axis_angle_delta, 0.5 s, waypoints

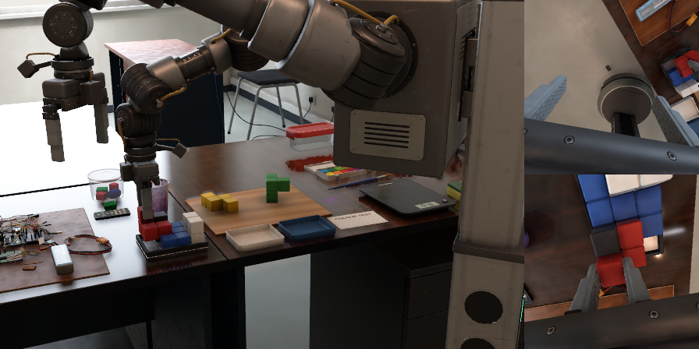R 605 29 84, -1 0 -100, -74 68 0, 29. L 560 272 303, 0 0 -100, 0 -100 0, 110. Base. Camera -187 1159 621, 39 -86 -32, -91 -41 -1

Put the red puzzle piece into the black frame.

right position: 0.0 0.0 -1.9; rotation: 0.22 -0.96 0.16 0.2; gripper: 0.1
left position: 0.0 0.0 0.0
base: 0.0 0.0 0.0
